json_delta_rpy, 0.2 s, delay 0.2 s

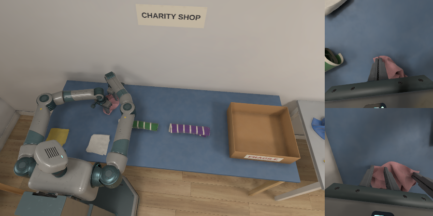R 781 -58 845, -1 0 -100, -96 28 0, 37. L 637 -5 833, 0 0 -100, 37 93 0, 2. Base. Camera -158 -568 2245, 53 7 -85, 11 -99 -2

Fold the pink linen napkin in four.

{"right": {"position": {"x": -0.1, "y": 0.7, "z": -3.2}, "rotation": {"roll": 0.1, "pitch": 0.1, "yaw": 0.2}}, "left": {"grip": 0.04}}
